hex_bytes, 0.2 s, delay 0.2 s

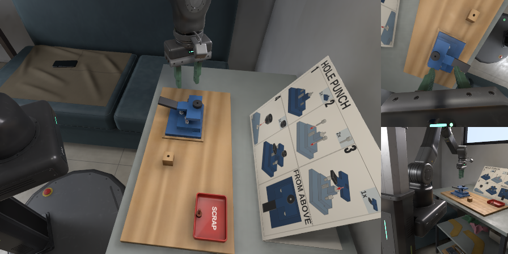R 3 393 496, 1 100 0, -92 1 -38, 44. Camera 1346, 2 77 64, 100 -3 0

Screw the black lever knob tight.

75593F75B8008008009A6
